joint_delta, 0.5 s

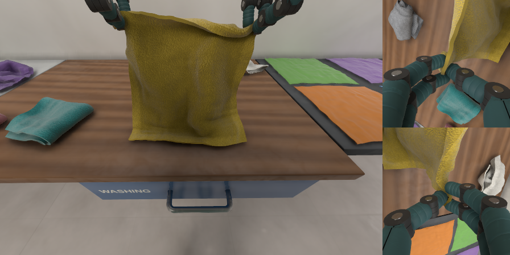R joints 89 53 -65 127 67 -94 81, 438 -98 1007, 45 -1 -89, 88 18 44, 0, tips 0 -7 147, 12 6 148, -12 5 147. L joints 107 59 -86 128 -108 79 -74, 440 107 1012, 46 1 -89, -87 -18 -46, 0, tips 0 8 145, 12 -7 147, -12 -2 147. Torso joints 477. Base. Head 0 45. Camera 189 0 1032, 71 0 -71, 0 -100 0

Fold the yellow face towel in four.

R475474470368470570405500t500520490i500484493m500486493 L453465482367485444406500t500483492i500515493m500513493 T501
